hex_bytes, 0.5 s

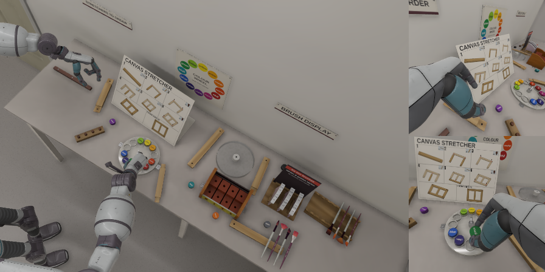R -195 1573 574, -31 89 32, 73 0 69, 14, tips 22 34 153, 23 82 155, 9 55 83. L -420 1459 956, 28 81 -52, -88 0 -48, 31, tips 21 -23 154, 22 -93 155, 9 -54 93. Base. Camera 1682, 9 90 42, 99 -10 0

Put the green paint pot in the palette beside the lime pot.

9228C0854652734C25FFF7E78018008007F27FF800800800800800800800800800BEA800800800800800800800800800800800800
